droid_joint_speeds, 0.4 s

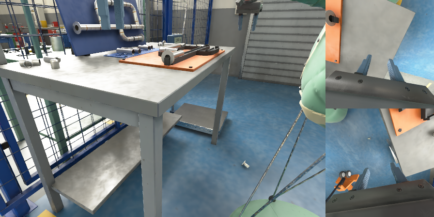R joints 111 93 -99 135 -93 108 -46, 469 -529 926, -1 -23 -97, 100 -7 1, 60. L joints 107 62 -97 129 101 -91 -98, 583 253 941, 0 0 -100, -26 97 0, 46. Torso joints 504. Camera 182 568 943, 55 -72 -43, -79 -61 1

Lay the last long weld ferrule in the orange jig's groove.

[0.04, 0.54, -0.21, -0.01, -0.10, -0.24, -0.49, 0.46, 0.00, 0.00, 0.00, -0.01, 0.00, 0.00, 0.00, 0.58, 0.000]
